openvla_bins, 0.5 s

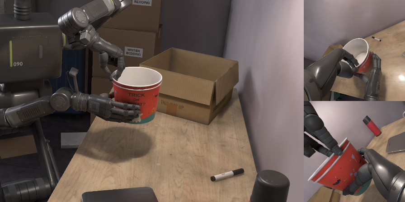R -80 1 1386, 85 -9 51, 51 36 -78, 96, tips 16 -24 117, 22 118 116, 5 117 120, -12 113 118, -28 109 99. L -126 -79 1340, 5 90 43, -96 17 -24, 0, tips 14 -39 124, 24 -52 124, 6 -51 124, -10 -43 56, -22 -41 51. Camera 1556, 9 -92 -39

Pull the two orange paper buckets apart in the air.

128 130 129 128 129 127 255 127 131 129 128 126 128 128 127 128 129 127 128 128 128 128 128 125 127 128 128 128 0 128 128 128 128 129 128 128 128 128 128 128 128 128 128 128
